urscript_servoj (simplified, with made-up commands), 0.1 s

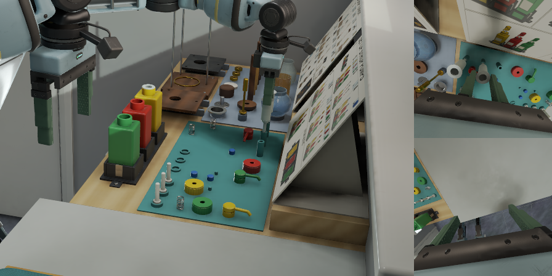R joints 139 53 -86 109 -70 107 -121, 443 -263 309, 0 0 -100, 0 -100 0, 110. L joints 122 44 -98 59 96 -88 20, 626 416 134, 0 0 -100, 10 -99 0, 31. Torso joints 405. Base. Camera 887 -1062 717, -24 87 -43, 95 30 6
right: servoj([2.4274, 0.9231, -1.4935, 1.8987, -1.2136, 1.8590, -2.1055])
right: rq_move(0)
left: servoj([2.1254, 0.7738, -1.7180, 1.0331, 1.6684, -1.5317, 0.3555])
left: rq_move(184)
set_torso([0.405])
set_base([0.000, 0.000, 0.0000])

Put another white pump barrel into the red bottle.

left: servoj([2.1374, 0.7739, -1.7130, 1.0332, 1.6688, -1.5474, 0.3557])
left: rq_move(207)
